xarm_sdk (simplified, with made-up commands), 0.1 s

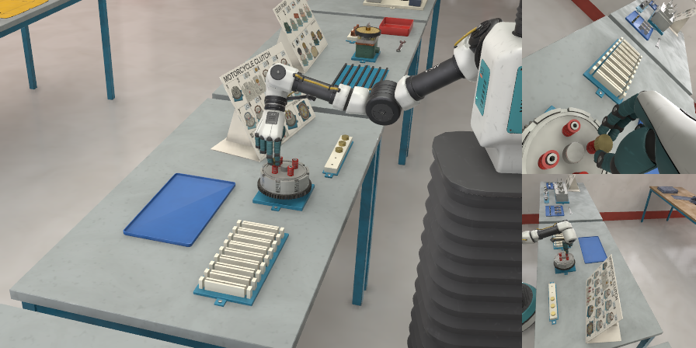R 545 -301 129, 0 -1 -100, 16 99 -1, 18, tips 15 28 125, 24 60 126, 7 61 126, -10 40 65, -21 39 59. Base. Camera 482 1543 1054, 5 -88 -47, -100 -6 1
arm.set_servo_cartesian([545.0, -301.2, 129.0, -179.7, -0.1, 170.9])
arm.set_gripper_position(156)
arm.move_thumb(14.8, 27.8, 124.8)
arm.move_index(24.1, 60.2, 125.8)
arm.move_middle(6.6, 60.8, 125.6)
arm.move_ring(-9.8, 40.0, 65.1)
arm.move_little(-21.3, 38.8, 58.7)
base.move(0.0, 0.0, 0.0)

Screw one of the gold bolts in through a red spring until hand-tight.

arm.set_servo_cartesian([544.9, -301.4, 129.0, -179.7, -0.2, 146.9])
arm.set_gripper_position(16)
arm.move_thumb(16.8, 49.8, 117.8)
arm.move_index(22.1, 52.2, 122.8)
arm.move_middle(5.6, 52.9, 121.6)
arm.move_ring(-9.8, 40.0, 62.1)
arm.move_little(-20.2, 38.7, 56.7)
base.move(-0.1, 0.0, 0.0)
